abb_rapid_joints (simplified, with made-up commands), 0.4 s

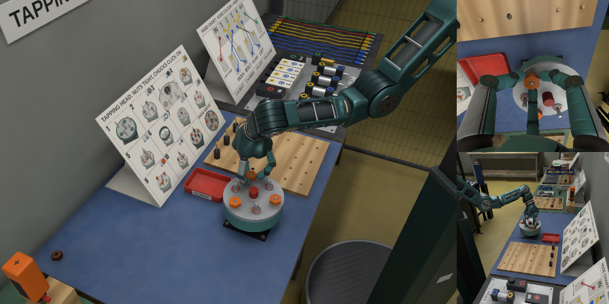R joints -92 32 66 -39 -91 -102, 135 482 96, -1 -1 -100, -98 -18 1, 30, tips 0 -24 152, 19 11 152, -21 12 152. Torso joints 828. Base. Camera -535 770 846, 70 -23 -68, -32 -95 -1
MoveAbsJ [-91.6,31.7,66.2,-39.0,-91.2,-102.0], v10, fine, tool0;
g_MoveTo 30.2;
Set_thumb [0.0,-24.1,152.3];
Set_index [19.2,11.1,151.9];
Set_middle [-20.6,11.9,152.4];
Set_torso [827.5];
Set_base [0.0,0.0,0.0];

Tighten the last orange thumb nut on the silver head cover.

MoveAbsJ [-87.3,21.9,82.7,-17.8,-68.9,-152.8], v300, fine, tool0;
g_MoveTo 34.3;
Set_thumb [0.0,-25.4,152.8];
Set_index [21.8,12.4,152.4];
Set_middle [-22.6,12.5,152.6];
